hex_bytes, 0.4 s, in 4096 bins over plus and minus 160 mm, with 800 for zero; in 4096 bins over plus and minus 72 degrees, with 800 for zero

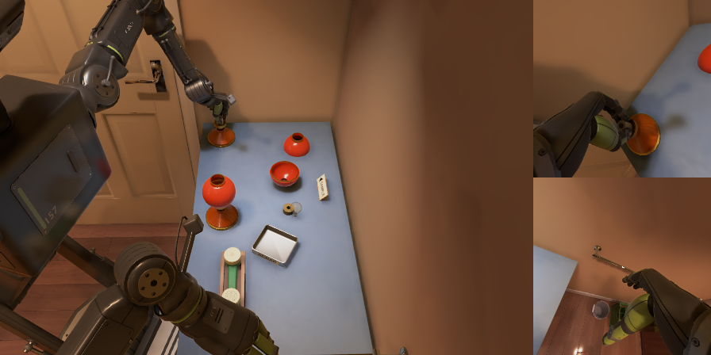R -44 666 239, 0 100 0, 96 0 -29, 96, tips 15 -12 123, 21 106 124, 4 106 125, -13 107 122, -28 104 102. L -154 955 1115, -1 100 0, -34 -1 -94, 11, tips 17 -34 123, 23 -59 123, 6 -62 124, -10 -40 59, -21 -40 54. Base. Camera 1054, 1 75 66, 100 -1 0

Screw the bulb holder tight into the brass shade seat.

8008008008008008000008008008008008008008008008008008008008008008007AC80B80D7F37EFC56FFF7F57F080080080F8017FF80D8018017F97F47FA7F07E3800800800
